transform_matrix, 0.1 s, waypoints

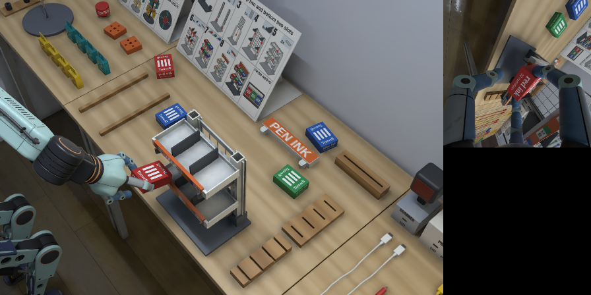R 326 -518 1034, 56 -1 -83, 83 -2 56, 55, tips 0 -33 147, 33 17 147, -33 17 147. Base. Camera 44 -1197 2062, 39 48 -79, 77 -64 -1
matrix: 0.022 0.826 0.564 0.326 1.000 -0.018 -0.013 -0.518 0.000 0.564 -0.826 1.034; gripper: 0.055; thumb: 0.000 -0.033 0.147; index: 0.033 0.017 0.147; middle: -0.033 0.017 0.147
base: 0.000 0.000 0.000

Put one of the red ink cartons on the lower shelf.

matrix: 0.011 0.824 0.567 0.334 1.000 -0.017 0.005 -0.517 0.014 0.567 -0.824 1.028; gripper: 0.040; index: -0.008 0.011 0.131; middle: 0.008 0.012 0.130
